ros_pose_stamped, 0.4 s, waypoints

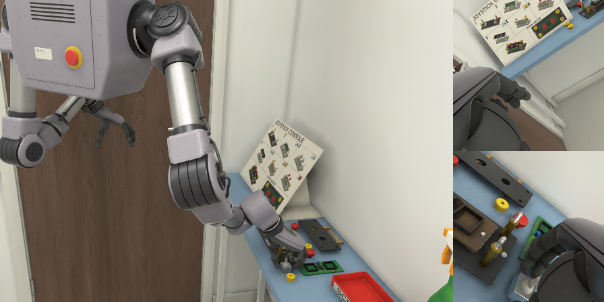R 209 -498 823, 0 0 -100, 60 -80 0, 37, tips 15 21 124, 23 73 126, 5 73 125, -11 40 64, -27 38 58. L 320 190 1019, 0 0 -100, -70 72 0, 96, tips 15 12 123, 26 -105 124, 5 -106 125, -16 -106 122, -40 -102 103. Base. Camera -721 -684 1484, 87 37 -34, 41 -91 6
right_pose: {position: {x: 0.2085, y: -0.4979, z: 0.8230}, orientation: {x: 0.948, y: 0.318, z: 0.001, w: 0.002}}
right_gripper: {position: 0.0371}
right_thumb: {thumb_x: 0.0148, thumb_y: 0.0207, thumb_z: 0.1243}
right_index: {index_x: 0.0228, index_y: 0.0730, index_z: 0.1257}
right_middle: {middle_x: 0.0050, middle_y: 0.0725, middle_z: 0.1253}
right_ring: {ring_x: -0.0113, ring_y: 0.0397, ring_z: 0.0640}
right_little: {little_x: -0.0271, little_y: 0.0376, little_z: 0.0579}
left_pose: {position: {x: 0.3199, y: 0.1895, z: 1.0185}, orientation: {x: 0.376, y: -0.927, z: 0.002, w: 0.001}}
left_gripper: {position: 0.0960}
left_thumb: {thumb_x: 0.0150, thumb_y: 0.0120, thumb_z: 0.1231}
left_index: {index_x: 0.0259, index_y: -0.1054, index_z: 0.1244}
left_middle: {middle_x: 0.0050, middle_y: -0.1062, middle_z: 0.1253}
left_ring: {ring_x: -0.0161, ring_y: -0.1064, ring_z: 0.1217}
left_little: {little_x: -0.0397, little_y: -0.1020, little_z: 0.1032}
base: {forward: 0.0000, left: 0.0000, turn_left: 0.000}

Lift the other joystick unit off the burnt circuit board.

right_pose: {position: {x: 0.2179, y: -0.4927, z: 0.8689}, orientation: {x: 0.947, y: 0.321, z: 0.004, w: 0.008}}
right_gripper: {position: 0.0376}
right_thumb: {thumb_x: 0.0148, thumb_y: 0.0204, thumb_z: 0.1243}
right_index: {index_x: 0.0232, index_y: 0.0731, index_z: 0.1257}
right_middle: {middle_x: 0.0050, middle_y: 0.0718, middle_z: 0.1253}
right_ring: {ring_x: -0.0114, ring_y: 0.0399, ring_z: 0.0655}
right_little: {little_x: -0.0273, little_y: 0.0374, little_z: 0.0591}
left_pose: {position: {x: 0.3198, y: 0.1895, z: 1.0192}, orientation: {x: 0.376, y: -0.927, z: 0.002, w: 0.001}}
base: {forward: 0.0000, left: -0.0001, turn_left: 0.000}
